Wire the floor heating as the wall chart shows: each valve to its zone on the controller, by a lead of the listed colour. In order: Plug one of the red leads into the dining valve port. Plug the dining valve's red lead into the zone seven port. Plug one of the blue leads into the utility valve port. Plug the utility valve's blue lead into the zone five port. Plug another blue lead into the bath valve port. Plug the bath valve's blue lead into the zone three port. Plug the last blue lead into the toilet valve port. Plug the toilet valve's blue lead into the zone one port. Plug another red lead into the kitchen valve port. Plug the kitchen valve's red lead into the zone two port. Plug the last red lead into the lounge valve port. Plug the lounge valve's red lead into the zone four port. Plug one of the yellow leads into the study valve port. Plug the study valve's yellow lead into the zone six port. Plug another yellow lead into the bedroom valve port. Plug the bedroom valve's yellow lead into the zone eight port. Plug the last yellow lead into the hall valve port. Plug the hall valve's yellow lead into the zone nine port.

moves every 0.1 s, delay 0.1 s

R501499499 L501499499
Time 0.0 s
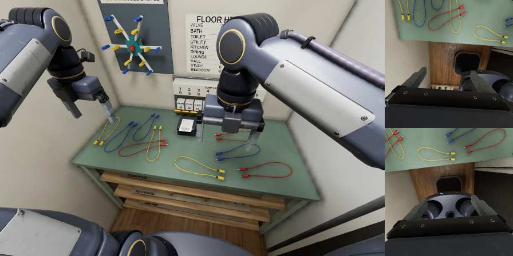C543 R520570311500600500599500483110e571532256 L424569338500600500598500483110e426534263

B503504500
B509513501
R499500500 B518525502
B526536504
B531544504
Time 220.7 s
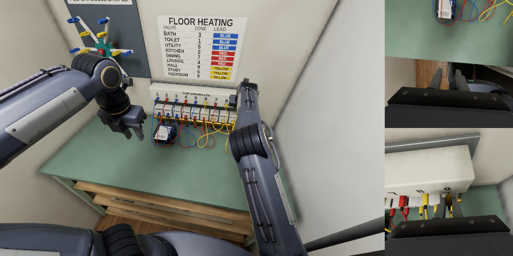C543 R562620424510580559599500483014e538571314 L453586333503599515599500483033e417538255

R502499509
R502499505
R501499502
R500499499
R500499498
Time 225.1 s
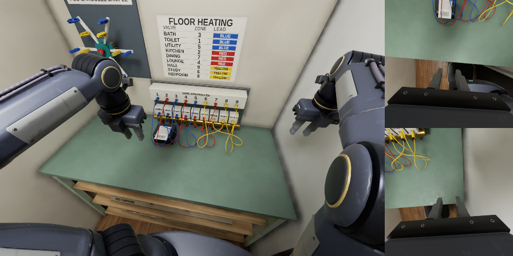C543 R590586339502599515599500483032e548532263 L453586333503599515599500483033e417538255

hold
hold
hold
hold
hold
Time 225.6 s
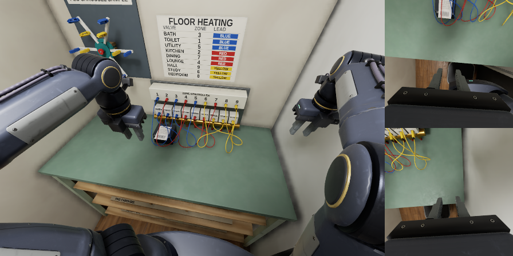C543 R590586339502599515599500483032e548532263 L453586333503599515599500483033e417538255

done
